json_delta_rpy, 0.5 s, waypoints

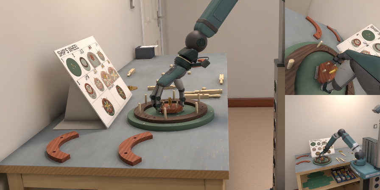R 382 -538 41, 0 -1 -100, 49 -87 1, 71, tips 15 4 125, 23 90 125, 6 90 125. Base. Camera 1647 -349 417, -94 -21 -25, -20 98 -7

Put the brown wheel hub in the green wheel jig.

{"arm": {"position": {"x": 0.0, "y": -0.1, "z": -0.2}, "rotation": {"roll": 0.1, "pitch": 0.0, "yaw": 0.0}, "grip": 0.86, "thumb": {"thumb_x": 0.0, "thumb_y": -7.9, "thumb_z": -0.2}, "index": {"index_x": 0.2, "index_y": 7.6, "index_z": -0.1}, "middle": {"middle_x": 0.1, "middle_y": 8.1, "middle_z": 0.0}}, "base": {"forward": -0.1, "left": 0.0, "turn_left": 0.0}}
